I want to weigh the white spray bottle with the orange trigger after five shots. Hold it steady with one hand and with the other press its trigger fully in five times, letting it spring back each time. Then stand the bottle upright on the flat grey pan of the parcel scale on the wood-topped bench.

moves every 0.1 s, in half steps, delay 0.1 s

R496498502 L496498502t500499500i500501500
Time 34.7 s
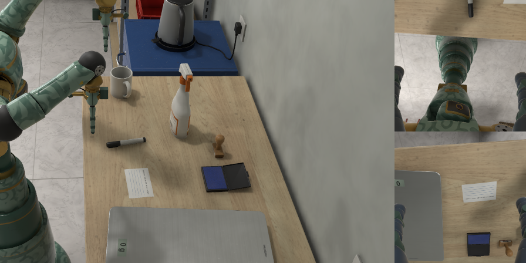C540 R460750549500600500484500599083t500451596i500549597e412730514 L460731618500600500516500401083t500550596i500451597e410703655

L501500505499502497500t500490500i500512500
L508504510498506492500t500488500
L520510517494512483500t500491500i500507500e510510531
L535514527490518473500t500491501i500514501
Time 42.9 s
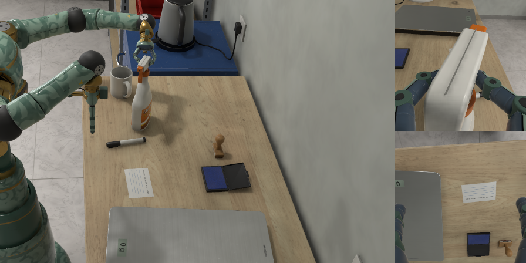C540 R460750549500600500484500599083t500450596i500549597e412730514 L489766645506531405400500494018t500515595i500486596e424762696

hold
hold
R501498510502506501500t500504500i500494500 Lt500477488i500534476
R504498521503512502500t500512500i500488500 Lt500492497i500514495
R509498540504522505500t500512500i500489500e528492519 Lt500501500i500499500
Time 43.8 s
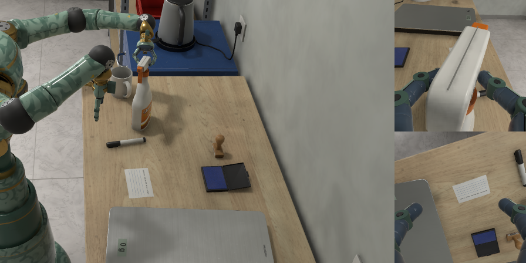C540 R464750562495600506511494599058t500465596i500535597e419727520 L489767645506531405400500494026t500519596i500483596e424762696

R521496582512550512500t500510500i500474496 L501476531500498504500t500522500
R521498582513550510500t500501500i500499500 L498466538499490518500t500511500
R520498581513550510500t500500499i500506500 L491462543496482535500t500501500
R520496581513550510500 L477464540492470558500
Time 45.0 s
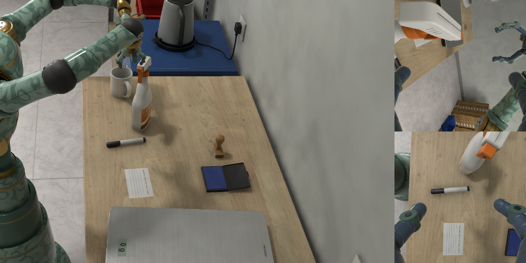C540 R481749617500592540596489526052t500468596i500531597e439720553 L475754659530531410497406467077t500544596i500456597e401751713

R519498578513550510500e515510565 L454492499462450589500
R517498570511544509500 L455492497460454583500
R516498560509538508500 L460492497462460573500
R511498541507528504500 L472494497470470554500
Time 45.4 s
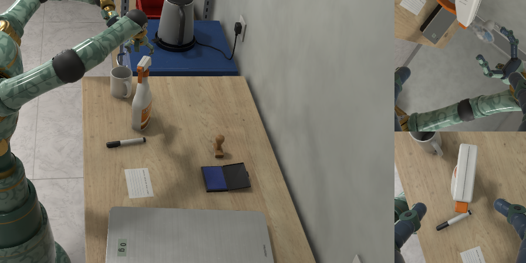C540 R486749635509588546599496489052t500468596i500531597e442721567 L466752660542531415564423504077t500544596i500456597e388749717

R505498524505516503500 L483496497482480534500
R500498507503508502500 L490496497493492517500
L495498497497498505500
hold
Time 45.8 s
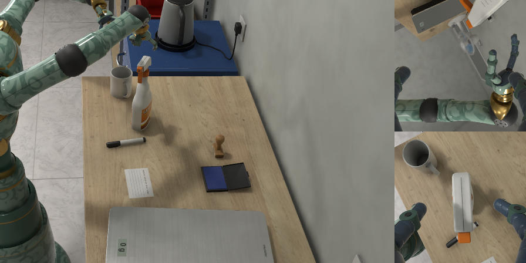C540 R488748642513587548597500474052t500468596i500531597e442722573 L461751660547531417581447525077t500544596i500456597e383749718

hold
hold
hold
L500498496
R495498492 L502498492
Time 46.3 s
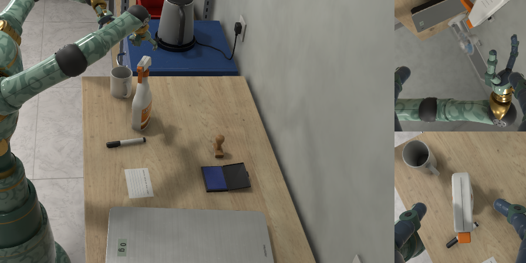C540 R488748642513587548597500474052t500468596i500531597e442722573 L461751660547531417581447526077t500544596i500456597e383749718

L500498493
hold
hold
R497500498t500502500i500499500
R498508499t500506500i500495500
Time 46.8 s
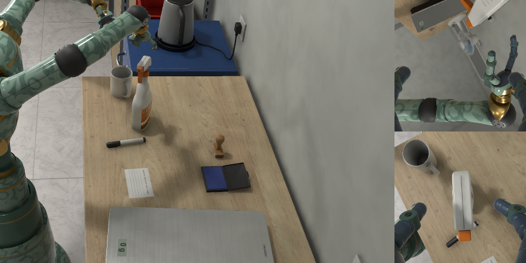C540 R488748642513587548597500474052t500468596i500531597e442722573 L462751660547531417581447526077t500544596i500456597e383749718

R500518500t500505500
R501534503i500495500
R501550505t500502500i500495500
R502558508t500504500i500495500
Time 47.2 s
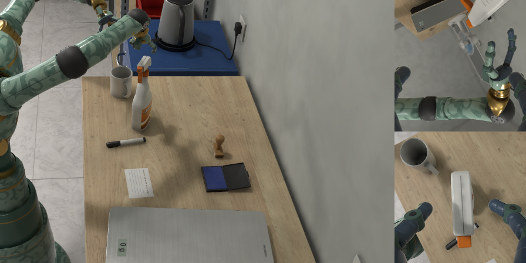C540 R489754643513587548597500474042t500473596i500526597e443724572 L462751660547531417581447526077t500544596i500456597e383749718

R500556507t500505500i500495500e512518507
R498540503t500505500i500495500
R497524501t500505500i500495500
R499510497t500505500i500495500
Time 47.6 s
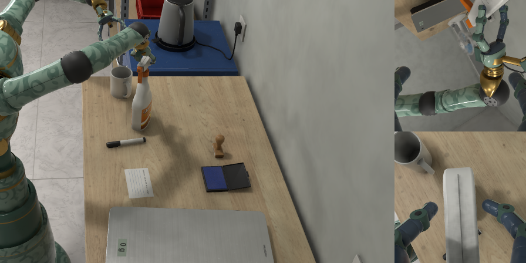C540 R489764644513587548597500474033t500478596i500522597e445726572 L462751660547531417581447526077t500544596i500456597e383749718

R498502496t500505500i500495500
Rt500505500i500495500
Rt500505500i500495500
Rt500501500i500498500
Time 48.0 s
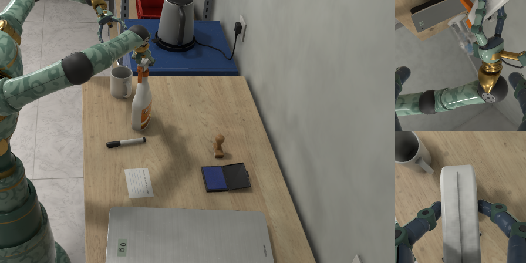C540 R489766645513587548597500474020t500484596i500515597e445727572 L462751660547531417581447526077t500544596i500456597e383749718

Rt500513494i500480491
Rt500524486i500466477
Rt500530479i500461465
Ri500462466
Rt500529480i500461466
hold
hold
R498496496
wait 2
R498490496
R496482495
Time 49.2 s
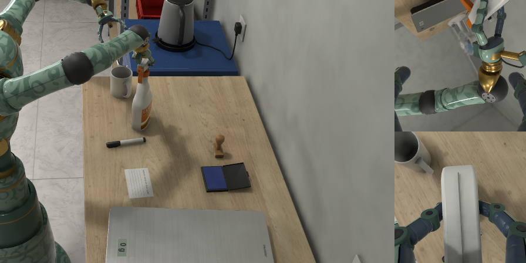C540 R489766645513587548597500474017t500486595i500514596e445727572 L462751660547531417581447526077t500544596i500456597e383749718

R496466495
R495452492500502500500
R491440483500508500500
R489438475501514498500
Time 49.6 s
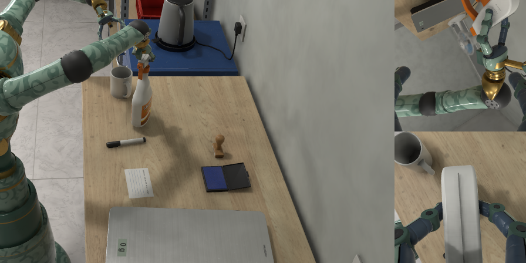C540 R489761644513587548596500473017t500486595i500514596e444725573 L462751660547531417581447526077t500544596i500456597e383749718

R487446467501520498500
R485460459500526500500e476468474
R484474449500528500500e473468463
R480486439500528500500e475474453 L499498495
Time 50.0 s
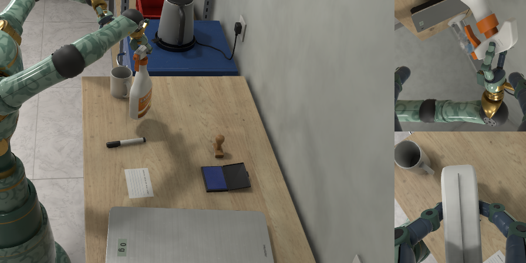C540 R487750637522587545590500457017t500486595i500514596e438717565 L462752660547531417581447526077t500544596i500456597e383749718

R476494430500528500500e478484438 L498498483498498503500
R475494425502528501500 L498500468493496508500
R476494426500528500500 L501504443486490512500
R478496431500528500500e479500446 L503506416480486518500
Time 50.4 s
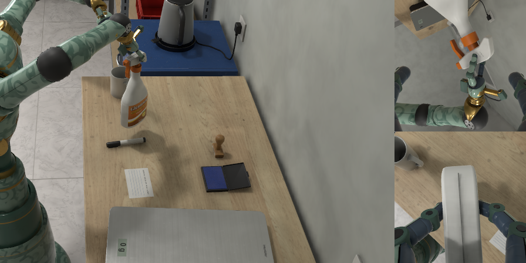C540 R482749622531587539579500438017t500486595i500514596e431713551 L462752655548530417582451530077t500544596i500456596e385748717

R480496439500528500500e483504453 L505508394474484524500
R484494449500526500500e485502463 L504508382472482528500
R485494459500524500500e489506471 L502508390474482524500
R486494469500520500500e496510479 L502506406476484521500
